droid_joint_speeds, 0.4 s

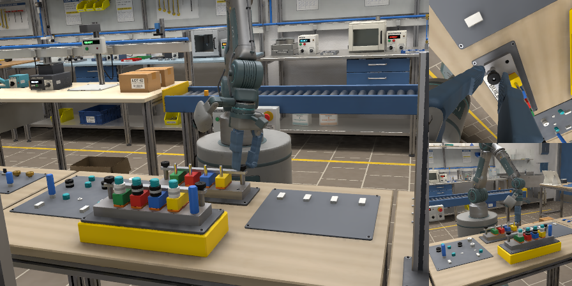R joints -12 14 128 -15 35 165, 446 50 83, 9 -13 -99, 61 -77 16, 32. Torso joints 115. Base. Camera 1765 273 496, -95 -20 -25, -19 98 -6

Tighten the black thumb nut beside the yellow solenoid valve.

[0.02, -0.01, 0.02, 0.03, -0.07, -0.48, 0.57, 0.000, 0.000, 0.000, 0.000]
